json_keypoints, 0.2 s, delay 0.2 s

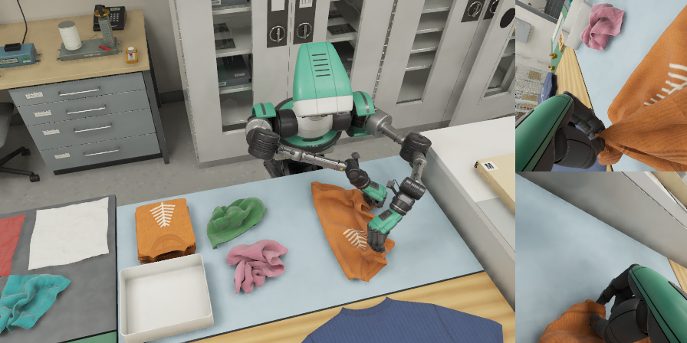R 484 155 815, 1 4 -100, 33 94 4, 1, tips 16 36 123, 16 62 125, 6 42 71, -10 40 64, -21 39 57. L 724 63 903, 39 2 -92, -6 100 0, 0, tips 10 -49 120, 18 -58 125, 2 -58 126, -12 -51 121, -28 -53 109. Base. Camera 1444 -478 2077, -69 13 -71, 19 98 -1
{"right": {"points": [482.0, 150.9, 934.6, 480.1, 145.5, 814.3, 486.9, 164.9, 815.1], "thumb": [15.7, 36.5, 122.7], "index": [15.7, 61.8, 125.0], "middle": [6.2, 42.1, 70.8], "ring": [-9.8, 40.0, 64.5], "little": [-21.3, 38.7, 56.6]}, "left": {"points": [677.0, 60.1, 1013.2, 723.1, 73.1, 902.7, 724.3, 53.1, 902.6], "thumb": [9.7, -49.0, 120.1], "index": [18.0, -57.5, 125.3], "middle": [2.4, -58.0, 126.1], "ring": [-12.3, -50.8, 121.4], "little": [-27.9, -53.3, 109.0]}, "base": [0.0, 0.0, 0.000]}

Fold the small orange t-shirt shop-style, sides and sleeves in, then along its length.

{"right": {"points": [481.7, 150.3, 931.4, 479.8, 144.6, 811.2, 486.4, 163.5, 811.8], "thumb": [17.4, 51.6, 118.0], "index": [18.5, 43.1, 118.4], "middle": [6.3, 43.1, 70.5], "ring": [-9.8, 40.2, 62.5], "little": [-21.1, 39.2, 56.6]}, "left": {"points": [677.5, 60.1, 1013.4, 723.6, 73.1, 902.9, 724.8, 53.1, 902.9], "thumb": [19.9, -74.8, 105.0], "index": [19.7, -37.3, 116.6], "middle": [4.6, -45.7, 119.9], "ring": [-12.3, -51.4, 121.4], "little": [-27.8, -53.7, 109.0]}}
